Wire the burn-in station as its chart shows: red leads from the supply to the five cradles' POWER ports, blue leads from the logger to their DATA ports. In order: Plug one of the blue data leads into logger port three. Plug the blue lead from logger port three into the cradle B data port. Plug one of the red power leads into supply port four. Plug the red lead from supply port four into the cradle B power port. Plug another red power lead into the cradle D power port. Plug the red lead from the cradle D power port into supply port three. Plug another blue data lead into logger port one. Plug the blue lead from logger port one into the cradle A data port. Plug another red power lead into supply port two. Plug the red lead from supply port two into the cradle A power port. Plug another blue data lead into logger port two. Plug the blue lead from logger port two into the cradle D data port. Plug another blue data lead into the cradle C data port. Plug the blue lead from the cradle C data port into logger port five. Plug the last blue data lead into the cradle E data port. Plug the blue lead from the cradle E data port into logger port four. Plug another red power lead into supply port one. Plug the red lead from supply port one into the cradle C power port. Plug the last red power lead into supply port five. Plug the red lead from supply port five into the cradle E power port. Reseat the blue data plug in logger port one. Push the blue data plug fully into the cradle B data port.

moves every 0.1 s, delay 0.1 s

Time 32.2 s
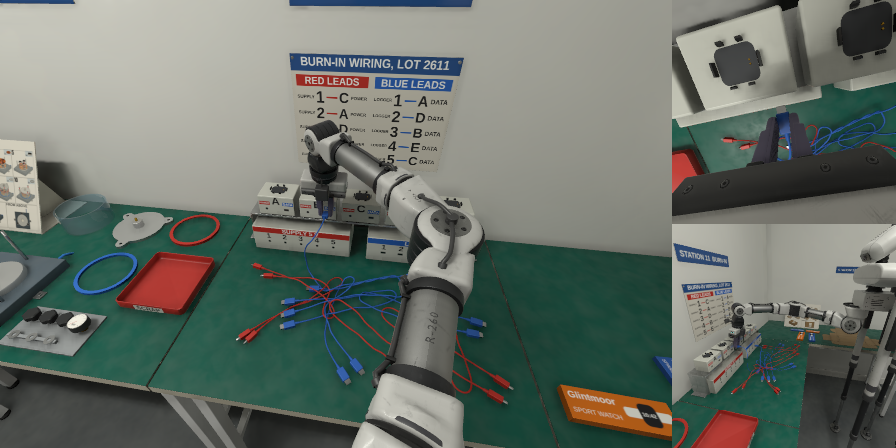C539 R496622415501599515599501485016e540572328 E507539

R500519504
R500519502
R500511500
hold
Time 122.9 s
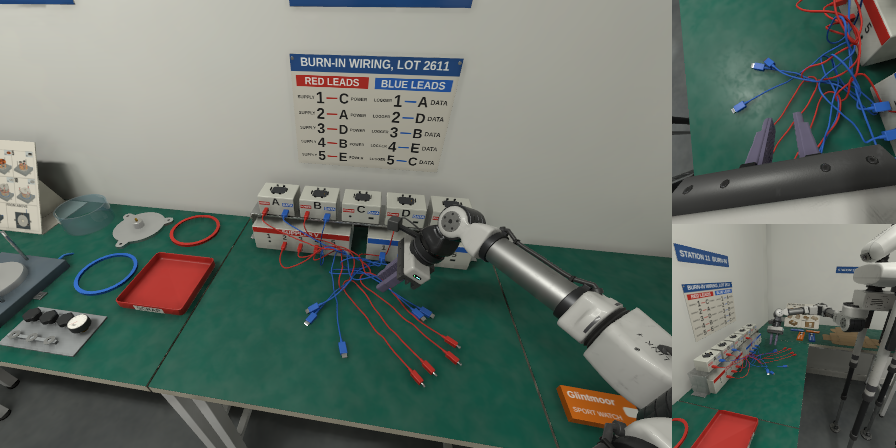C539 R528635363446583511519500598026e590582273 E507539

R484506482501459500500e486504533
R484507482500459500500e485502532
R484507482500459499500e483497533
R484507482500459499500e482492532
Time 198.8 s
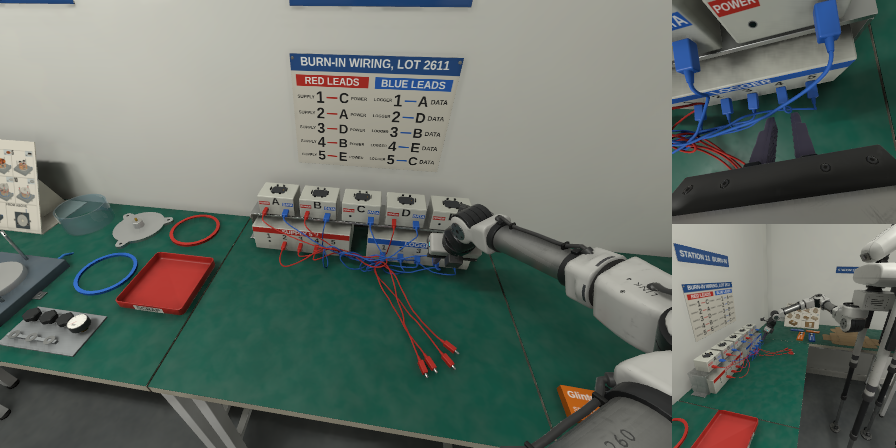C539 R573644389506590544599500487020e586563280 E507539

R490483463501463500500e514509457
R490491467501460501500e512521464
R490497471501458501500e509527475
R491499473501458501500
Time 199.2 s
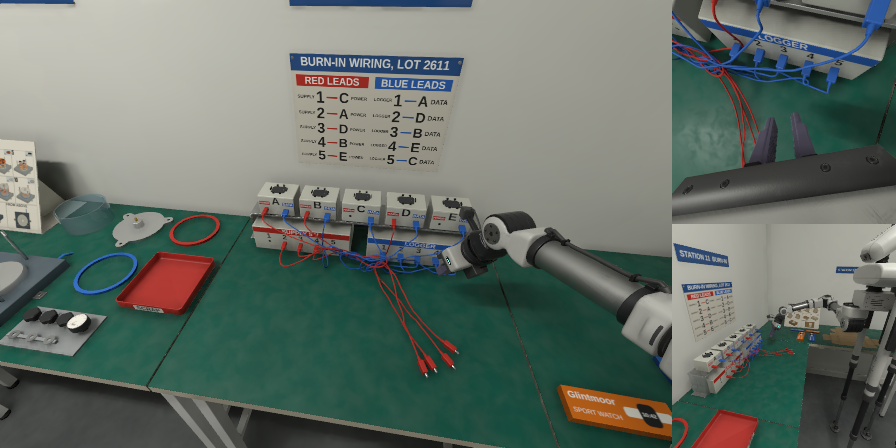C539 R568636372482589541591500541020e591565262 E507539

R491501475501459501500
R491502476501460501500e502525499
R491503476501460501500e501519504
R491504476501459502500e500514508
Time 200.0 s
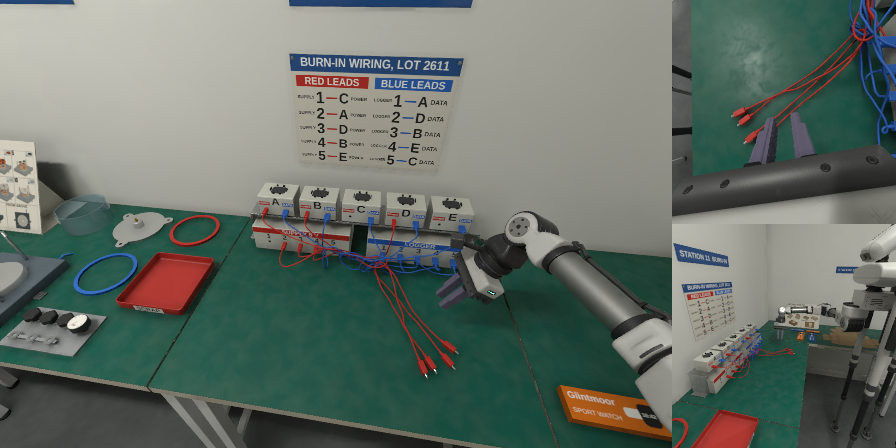C539 R560639352451587498497500600020e592582262 E507539

R492504476500459501500e496502517
R492503477500459501500e496497518
R492506476499460501500
R493504477499460500500e496490516
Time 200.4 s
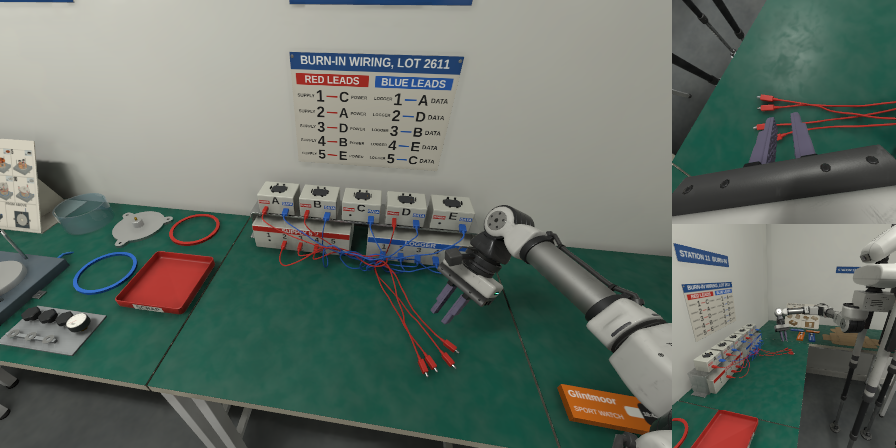C539 R557638342459586470441500581020e591581269 E507539

R493505477499460500500e495480515
R492507477499460500500e494470515
R492510477498460500500e494479514
R493511478498460500500e495490512
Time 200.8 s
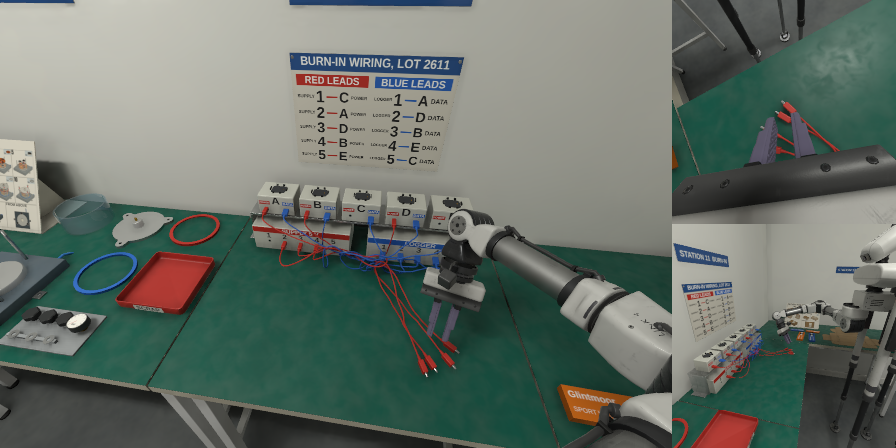C539 R554641333478585453409500542020e589575275 E507539

R493519478499462500500e497502508
R494524480499466500500e498505506
R496526488499478500500e498508507
R498523495500490500500
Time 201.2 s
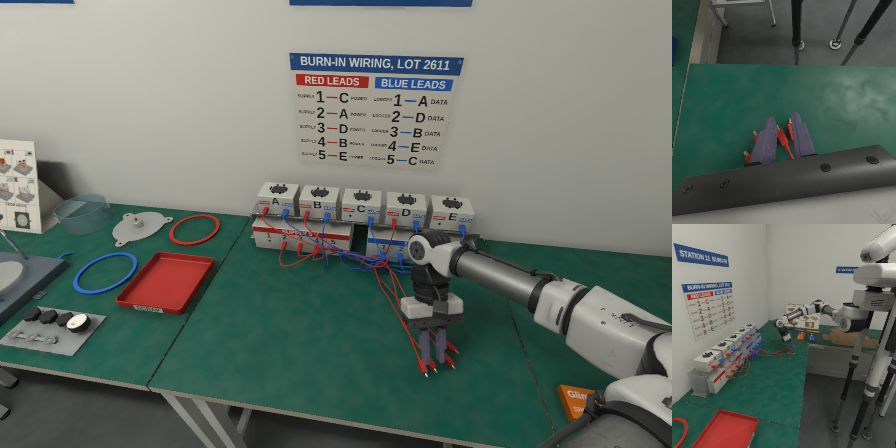C539 R551650323510584446401500483020e587574279 E507539

R500514499
R500505500
hold
hold
R500509495
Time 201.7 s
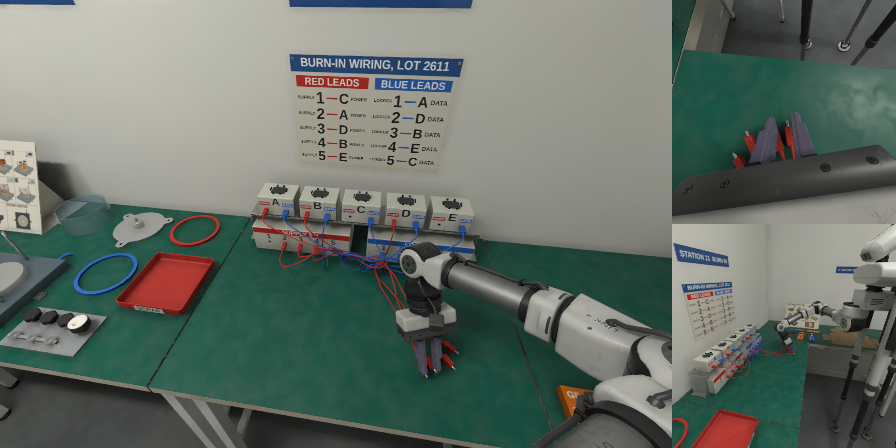C539 R551656323512584447402500479020e587577280 E507539

R500517492499501501500
R500519496
R499514503500501500500
R498509509
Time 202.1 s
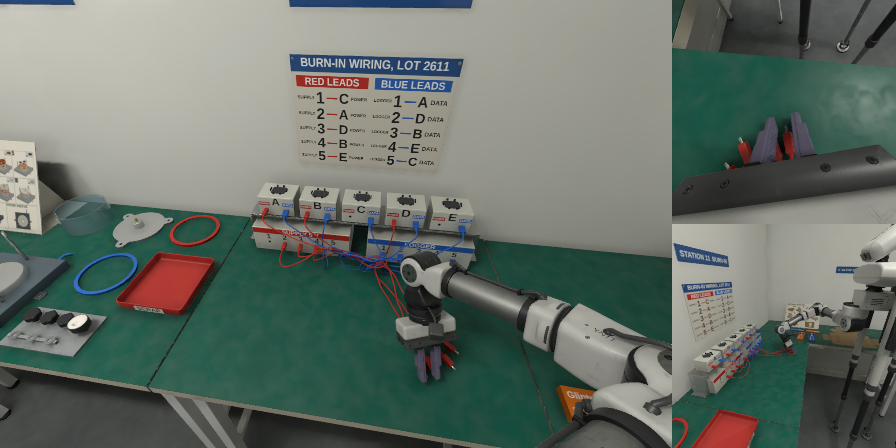C539 R551661321511584446402499480020e587581279 E507539

R497503513
R497502516
R497502514
R498502509
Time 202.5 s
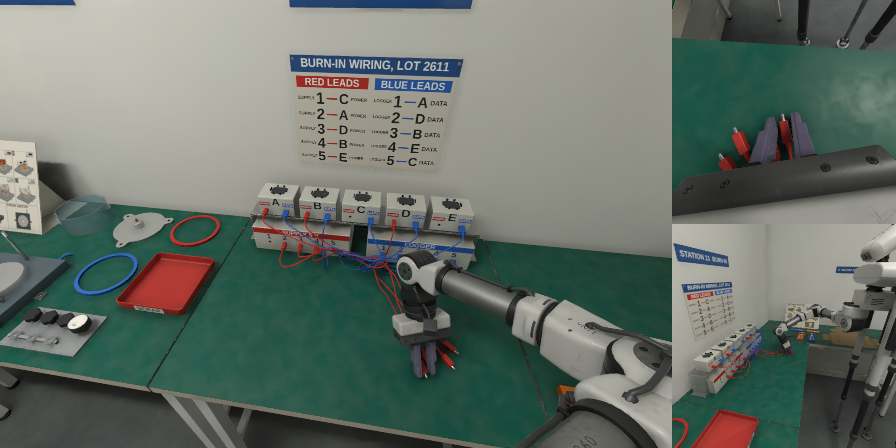C539 R550663325511583446402500480020e586583283 E507539

hold
hold
hold
R499502502501500501480
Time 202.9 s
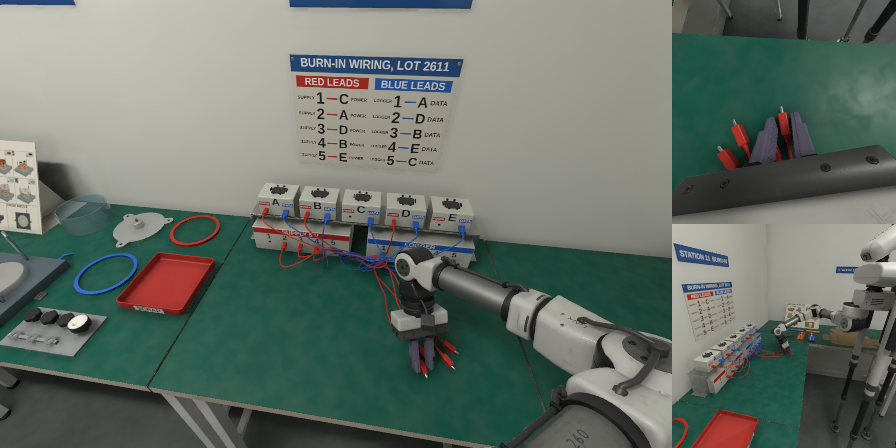C539 R550663327511583446402500480020e585583285 E507539

hold
hold
hold
hold
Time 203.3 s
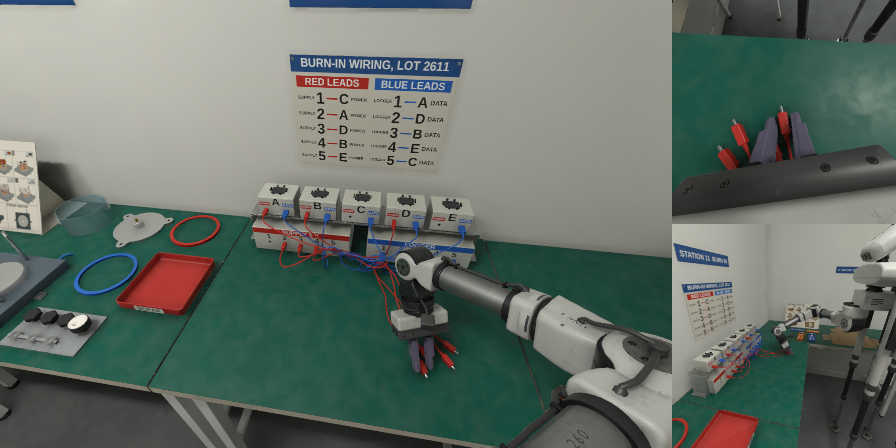C539 R550663327511584446402500480014e585583285 E507539

hold
R499499500
R499489499e501490499
R499474498500501500500
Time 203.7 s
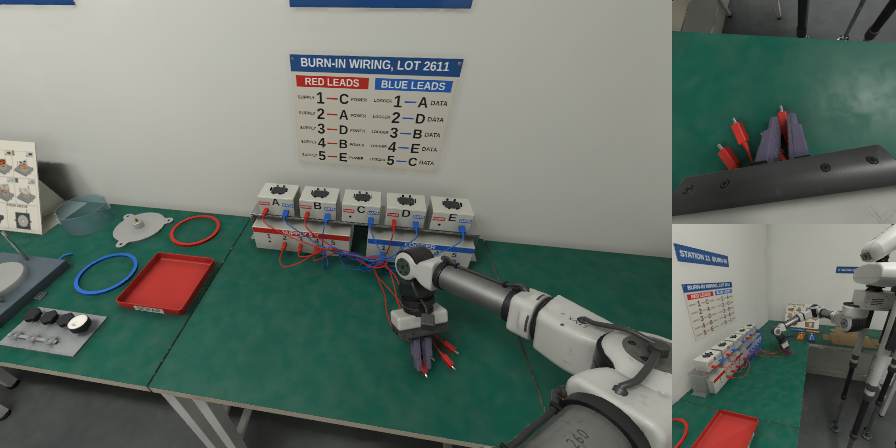C539 R550663328511584446402500480011e585583285 E507539

R495460500500505500500e501476497
R487453505500512500500e496464503
R475459514499524500500e493468508
R464469521499534500500e493485510
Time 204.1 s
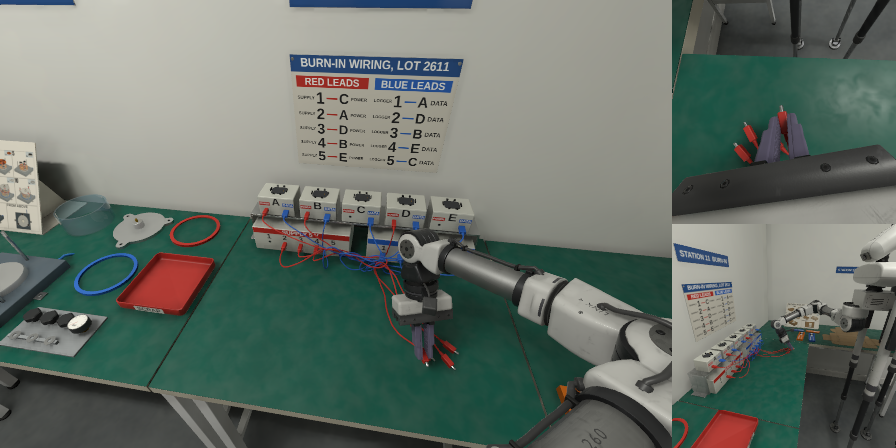C539 R547648328506584446401500488011e585572284 E507539

R460478526499538501500e495497509
R459485527500539501500e496500508
R459490527500539500500e499505503
R459492527500539500500
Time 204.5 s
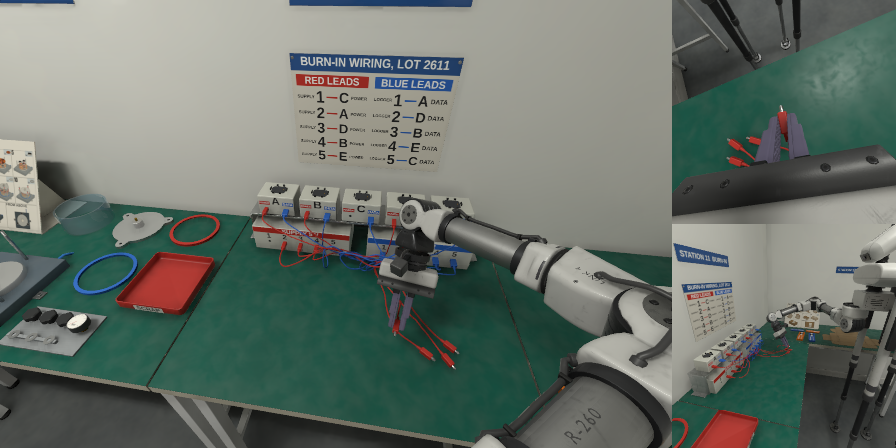C539 R531638338478584450408500540011e582568288 E507539

R460493528500540501500
R460494528500540501500e500499500
R460495528500540500500e499493500
R460496528500539500500e498490501
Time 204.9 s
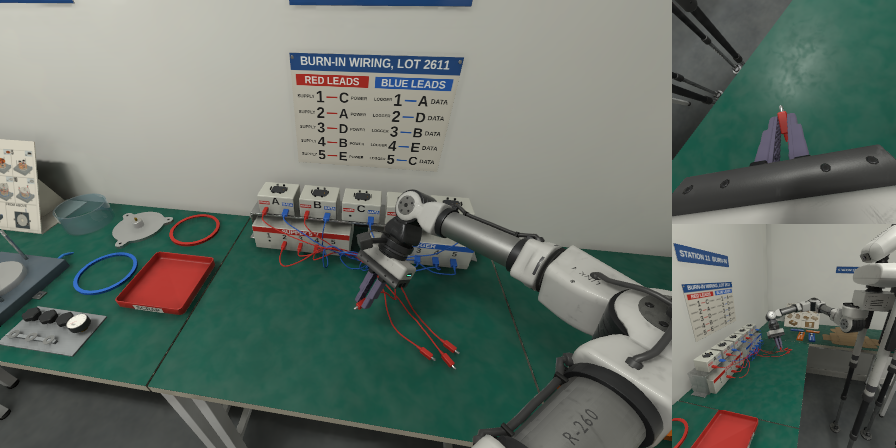C539 R514635350455584470444500583011e582569289 E507539

R460496528500539500500e496483502
R461497528500539500500e492476506
R460497528500540500500e485467511
R460496528501540500500e475455516
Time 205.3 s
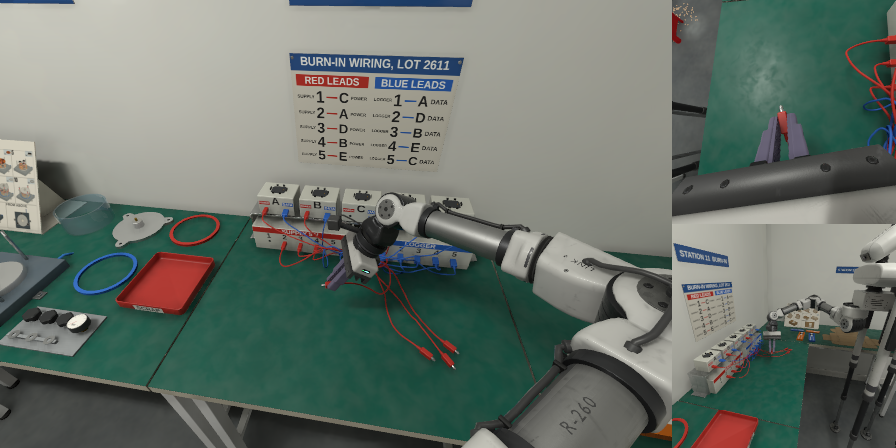C539 R499633360446584494491501600011e580563291 E507539

R461497527501539499500e461443522
R462497526500537499500e444434526
R468497523500531500500e443445523
R474497519501526500500e458471518
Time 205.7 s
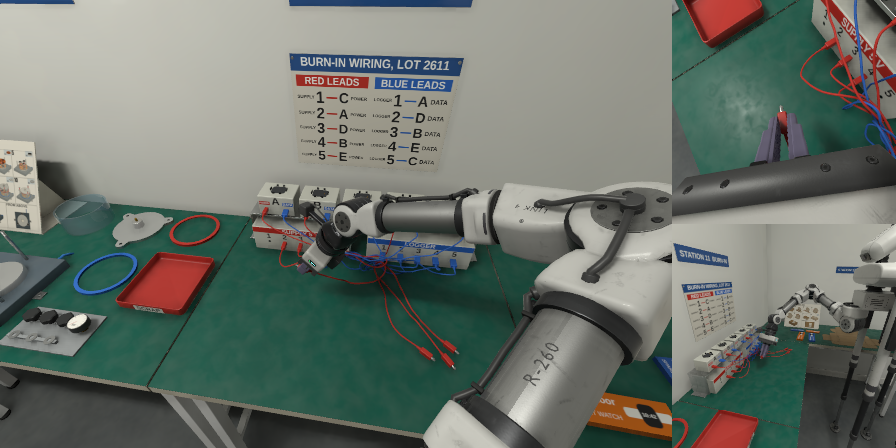C539 R483632372452584525547501588011e564541300 E507539

R478498516500523500500e473492517
R477499518500524500500e476502520
R473499522500528500500e476513526
R469499525500532500500e477528533
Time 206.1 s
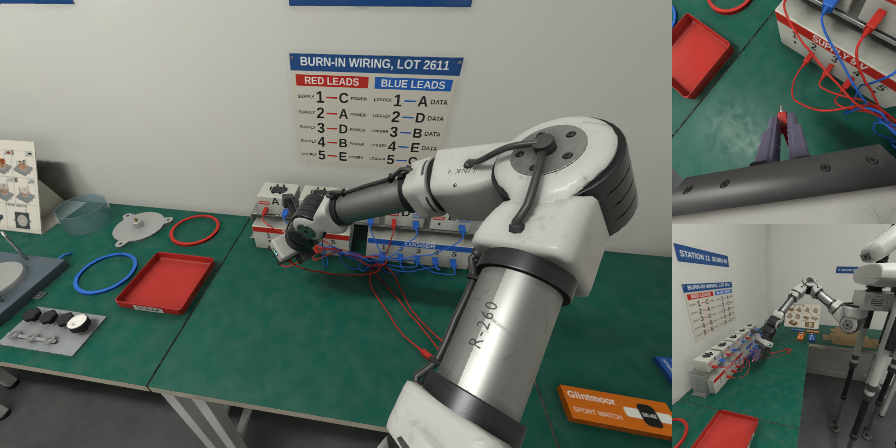C539 R471631382467584542579500562011e550534308 E507539

R467500531500535500500e472543540
R466502536500538500500e461555544
R467508541500537500500e450554540
R472515544500533500500
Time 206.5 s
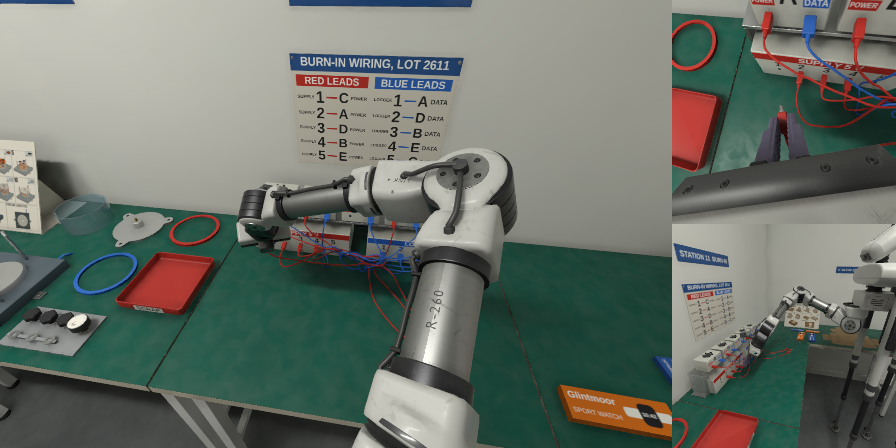C539 R457631394491584553598500518011e538550324 E507539

R484525542500522500500
R496532536
R503538525e486525506
R503540514
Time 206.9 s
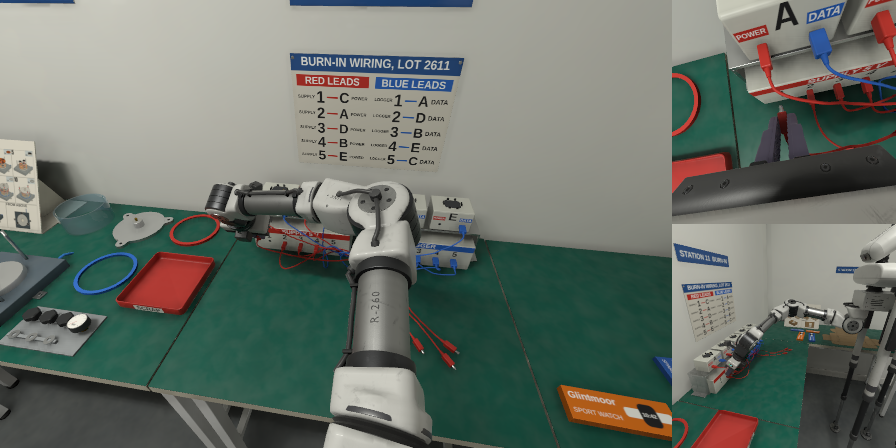C539 R449640412508584553599500485011e518566334 E507539

R502535506500500500500
R501527502
R500515500
hold
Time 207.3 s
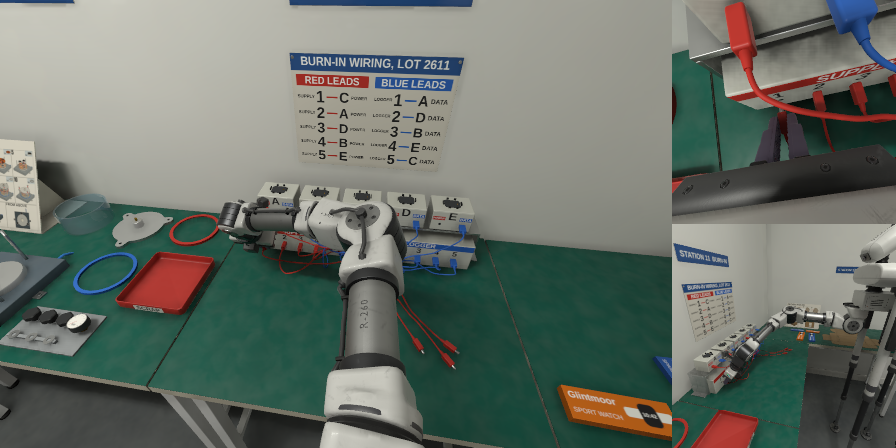C539 R450653415508584553599500485011e515575335 E507539

hold
hold
R502499504501501500500
R503499508
R502500511501501500500
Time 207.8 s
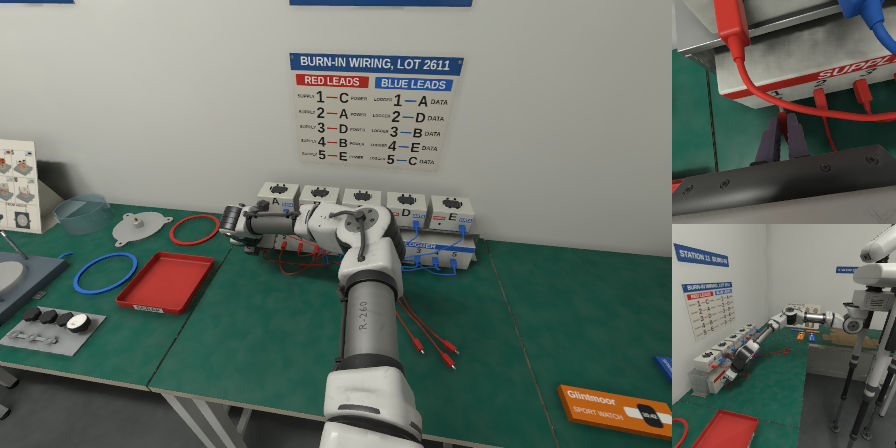C539 R450655415508584553599500485011e515576335 E507539

R501501511e495501500
R502501511e495500500
R502502512
R502502511
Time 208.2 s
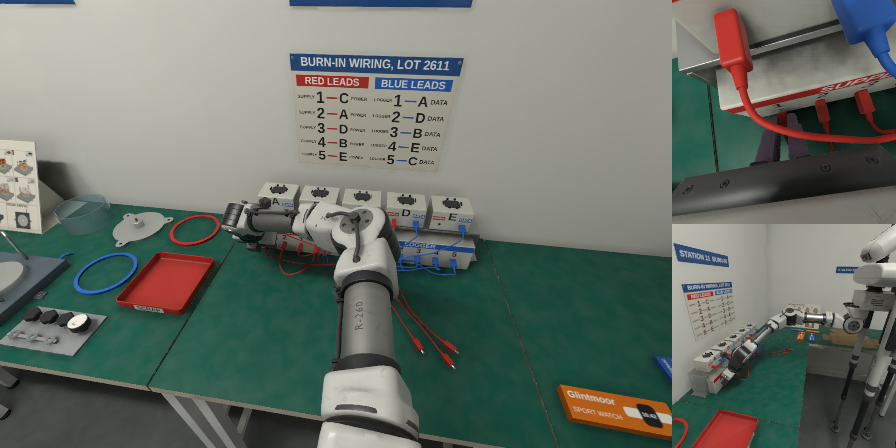C539 R451655419509584554599500484011e513577336 E507539

hold
hold
R501501503
R501501499
R501500498
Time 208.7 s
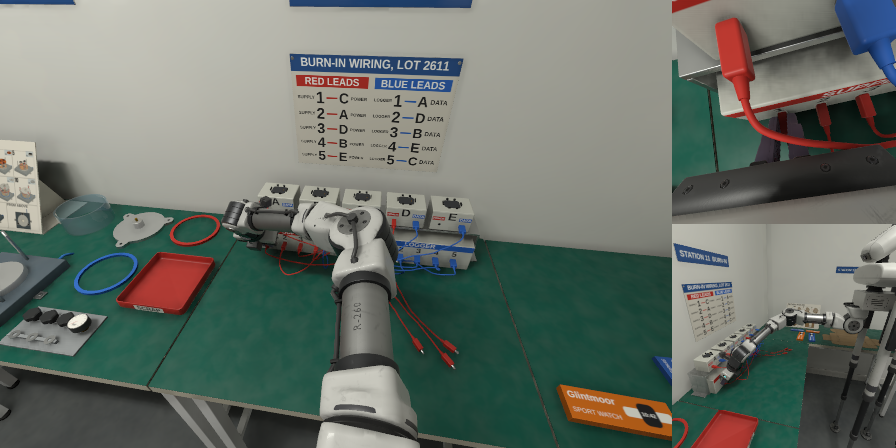C539 R451655420509584554599500484011e513577336 E507539

hold
hold
R501500499500500500514
hold
hold
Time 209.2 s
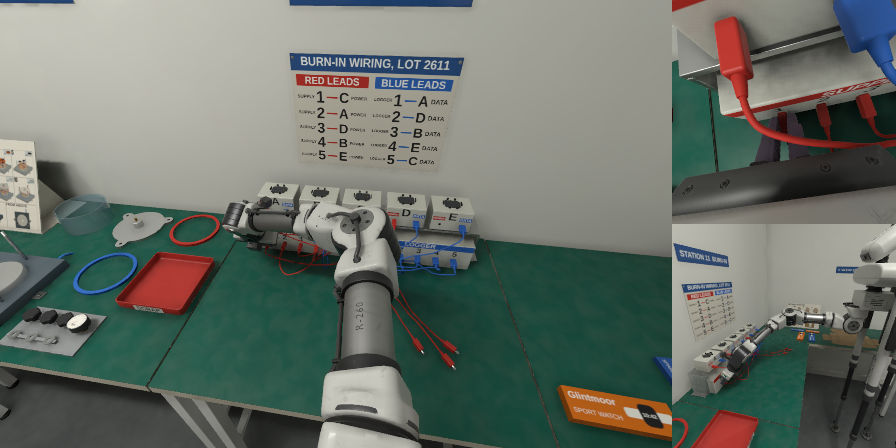C539 R451655420508583555599500484011e514577335 E507539

R500500499
R500499498
R499490493
R498478486
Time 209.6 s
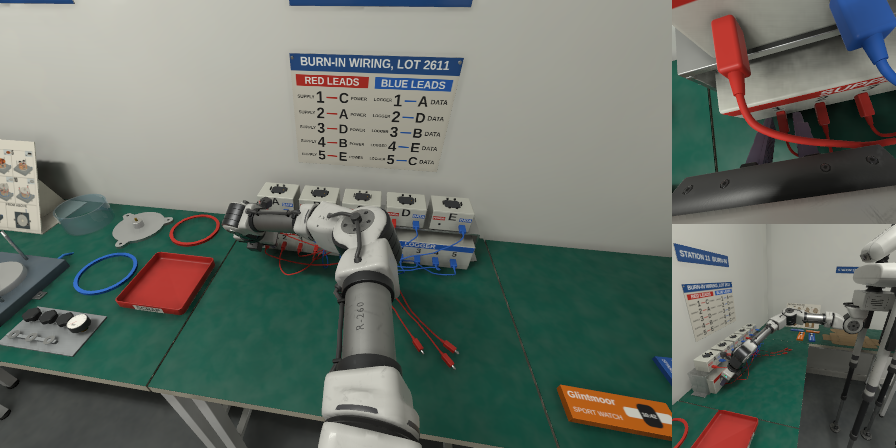C539 R451655420509583555599500484025e514577335 E507539

R496466479e511473496
R496460473500499500500e514468494
R500458468500495500500e522466491
R507459465500489500500e533466486
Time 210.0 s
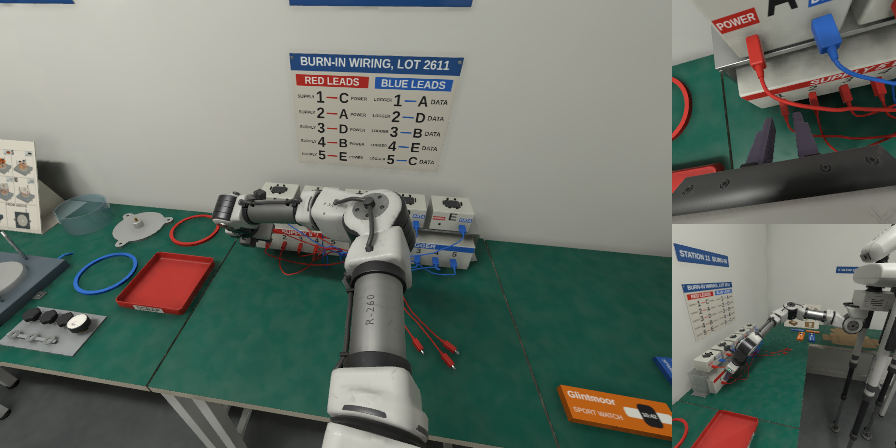C539 R450645413508583555599501484025e518567334 E507539

R519466463500477500500e552470478
R530477463499467499500e568478469
R537488466499461500500e572489463
R537494469500460500500e568497459
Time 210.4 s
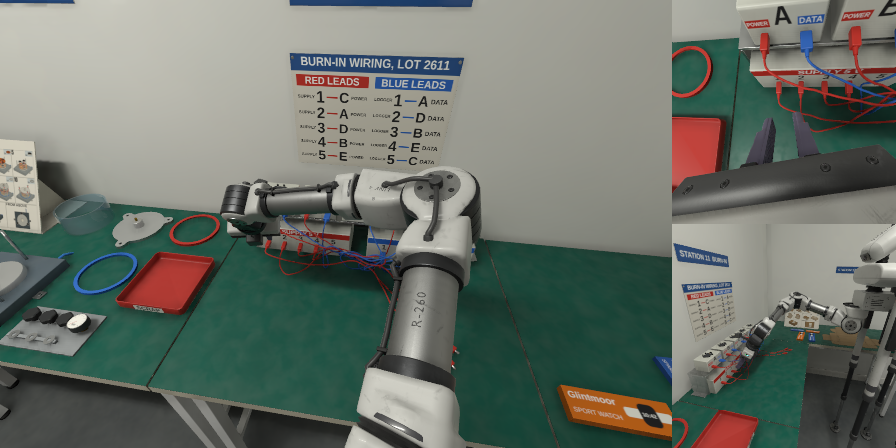C539 R457629396492583555599500514025e539555325 E507539

R536499473500461500500e559505460
R535501477500463500500e549513464
R534504480500464501500
R533505481500466501500e540546471
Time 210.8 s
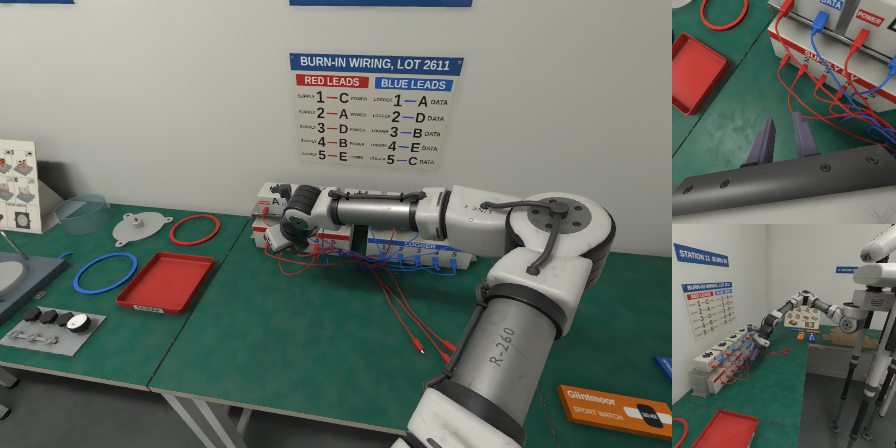C539 R470627385468584544580500559025e564556309 E507539

R534506481500465500500e532554475
R537507479500462500500
R539508478501460500500
R540508477501459500500e508529489
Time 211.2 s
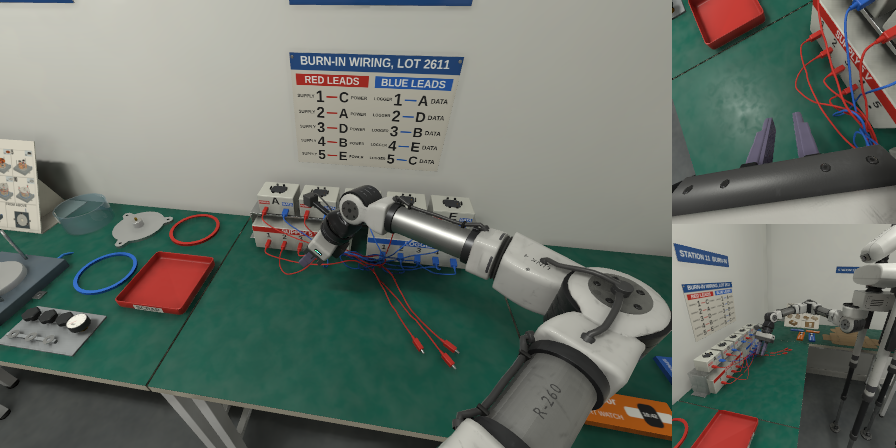C539 R484629377450584522541500591025e577575298 E507539

R540509477501459499500e502519496
R540509478500459499500e498512502
R540510478500459499500e497507504
R541509478500459499500e496499506
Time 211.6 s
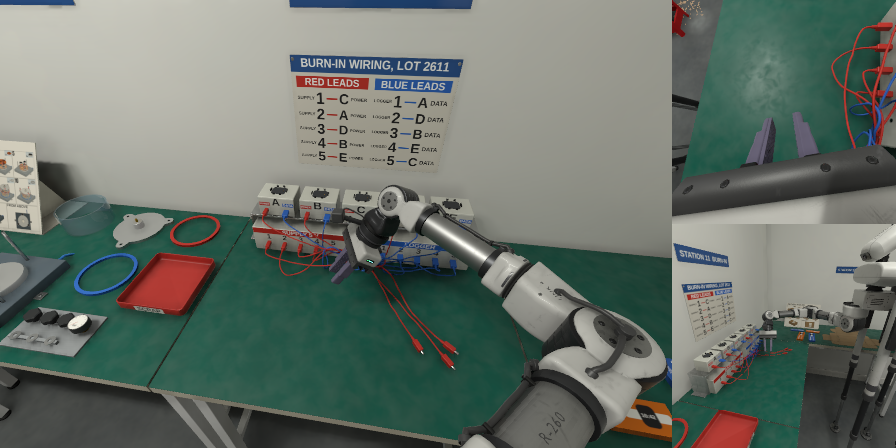C539 R503634366446583487477499597025e579586295 E507539

R541509477500459498500e496493506
R541509478500459498500e496491506
R541511478500459499500e496487507
R541512479501459499500
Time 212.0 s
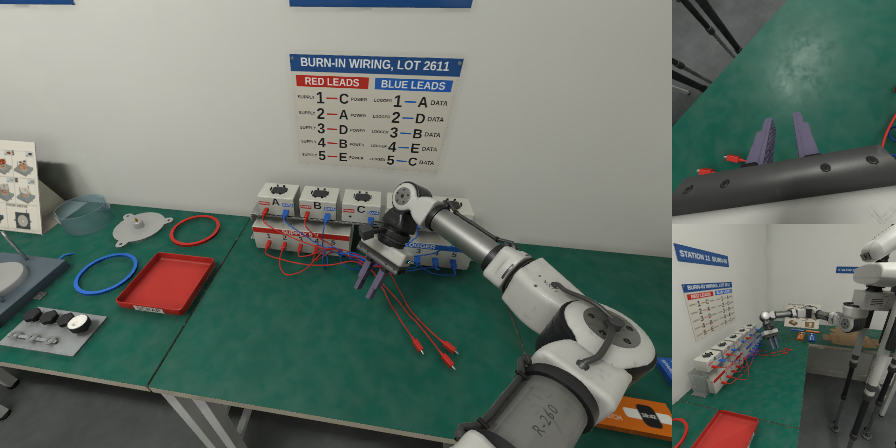C539 R520637356462583460427499568025e578585297 E507539

R541512478501459498500
R541514478501459498500
R541518479500460499500
R539525481500462499500
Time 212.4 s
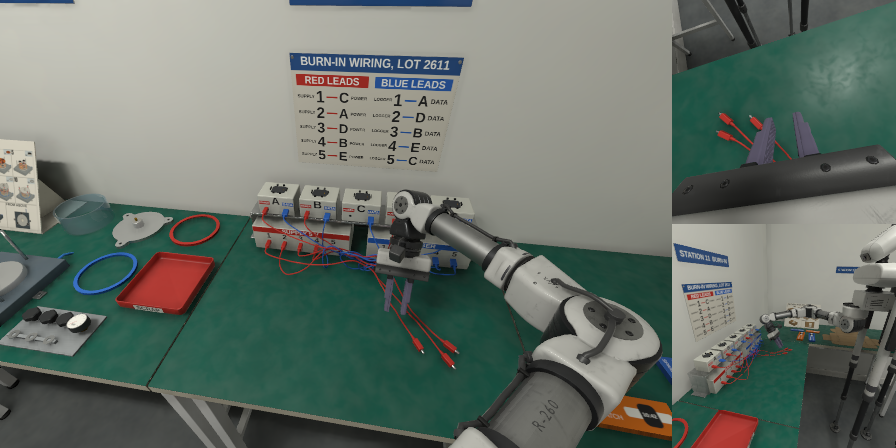C539 R537641347491584446401499515025e579583296 E507539

R531528484500469499500
R517527491500482500500
R507522497500493500500
R502512500
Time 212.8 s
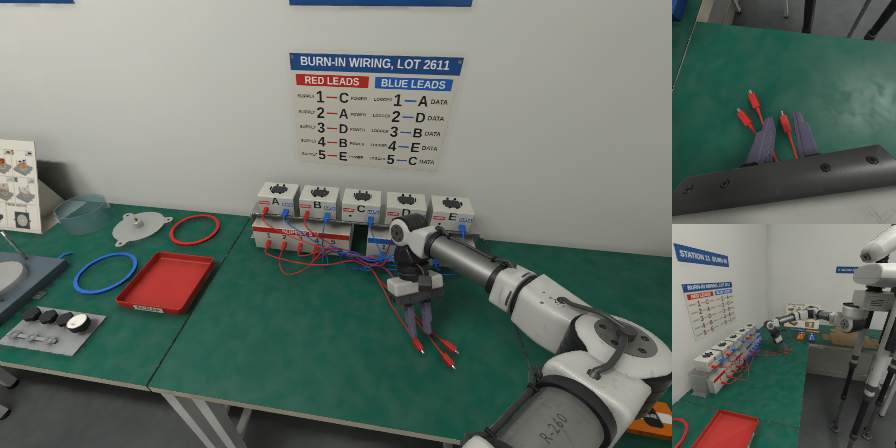C539 R549652340515584447404499473025e581586292 E507539

hold
Re495455509
Re496455509
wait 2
R500509500e499497502
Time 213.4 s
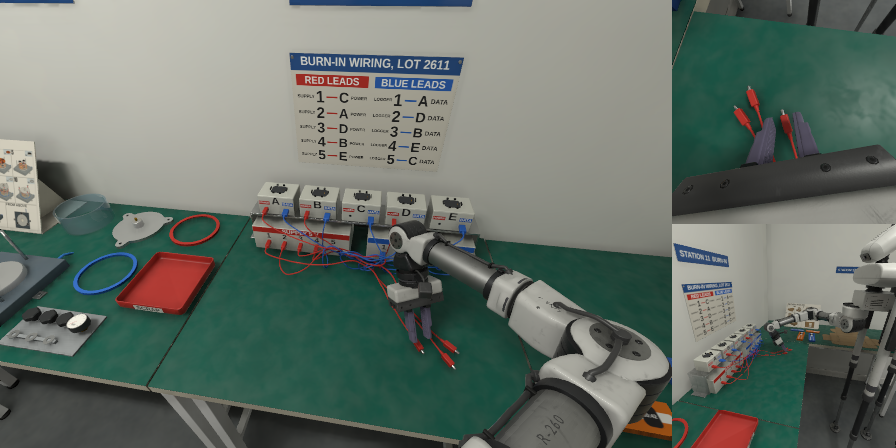C539 R550655340515584447404500471025e581588292 E507539

R500518501e497493506
R499519501e497490506
R499515501e496490507
R500509501e498494503
